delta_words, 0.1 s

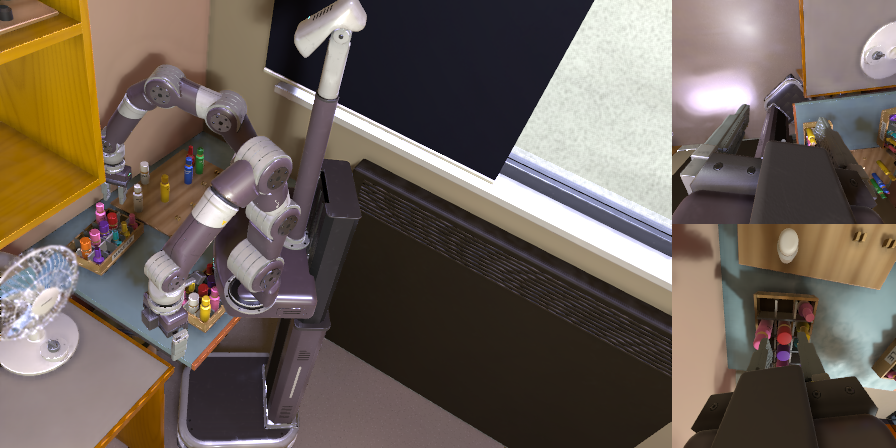R -428 1262 1270, -1 100 0, 99 1 -12, 38. L -147 1072 675, -1 100 -1, -68 0 73, 94. Base. Camera 1426, 15 69 71, 98 -21 0

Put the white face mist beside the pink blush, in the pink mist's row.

R right 21 down 3 away 58 tipaway 0 L right 0 B500500500
